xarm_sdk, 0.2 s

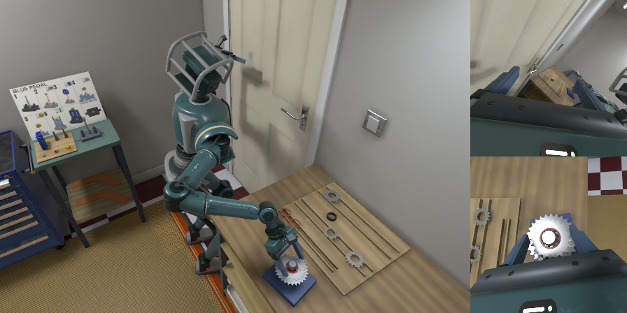R 191 -696 114, 29 -53 -80, -87 -49 0, 79. L 286 310 409, 60 -80 -7, -71 -57 42, 110. Base. Camera -132 -1156 1063, 20 73 -66, 96 -27 -1
right.set_servo_cartesian([191.0, -696.3, 114.2, 179.9, -37.2, -60.6])
right.set_gripper_position(611)
left.set_servo_cartesian([285.7, 309.7, 409.3, 99.4, -64.8, 28.2])
left.set_gripper_position(850)
base.move(0.0, 0.0, 0.0)

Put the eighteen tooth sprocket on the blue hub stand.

right.set_servo_cartesian([204.0, -684.6, 133.9, 179.9, -37.5, -58.6])
left.set_servo_cartesian([285.6, 309.8, 409.3, 99.4, -64.8, 28.3])
base.move(-0.1, 0.0, 0.0)
